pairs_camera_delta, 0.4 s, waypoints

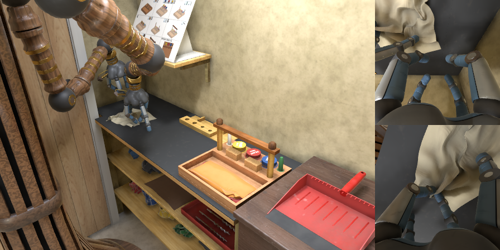R -257 -27 1648, 3 87 49, 84 -29 45, 0, tips 0 -17 178, 121 0 174, 0 2 178, -121 0 175. L -349 -200 1757, 24 73 64, -97 20 15, 64, tips 0 42 179, 42 0 179, 0 -42 179, -42 0 179. Base. Camera 1531, -5 -89 -46

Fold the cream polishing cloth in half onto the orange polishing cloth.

R: position x=-2 y=-6 z=-7 rotation rx=-0.1 ry=+0.0 rz=+0.1 thumb thumb_x=+0 thumb_y=+12 thumb_z=-7 index index_x=-5 index_y=+0 index_z=+2 middle middle_x=+0 middle_y=-18 middle_z=-13 ring ring_x=+5 ring_y=+0 ring_z=+2 | L: grip=+1 thumb thumb_x=+0 thumb_y=+0 thumb_z=+0 index index_x=+0 index_y=+0 index_z=+0 middle middle_x=+0 middle_y=+0 middle_z=+1 ring ring_x=+0 ring_y=+1 ring_z=+0 | base forward=+0 left=+0 turn_left=+0.0
